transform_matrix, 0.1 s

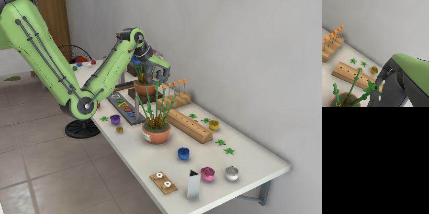R 531 -248 1078, 0 -2 -100, 95 -31 1, 3, tips 18 33 106, 18 58 108, 6 45 63, -10 42 56. Base. Camera -199 -951 1492, 65 61 -45, 69 -72 2
matrix: 0.313 0.950 0.004 0.531 0.950 -0.312 -0.025 -0.248 -0.022 0.012 -1.000 1.078; gripper: 0.003; thumb: 0.018 0.033 0.106; index: 0.018 0.058 0.108; middle: 0.006 0.045 0.063; ring: -0.010 0.042 0.056
base: 0.000 0.000 0.000

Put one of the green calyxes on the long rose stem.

matrix: 0.314 0.950 0.004 0.530 0.949 -0.313 -0.026 -0.248 -0.023 0.012 -1.000 1.072; gripper: 0.000; thumb: 0.018 0.039 0.104; index: 0.019 0.053 0.105; middle: 0.006 0.044 0.064
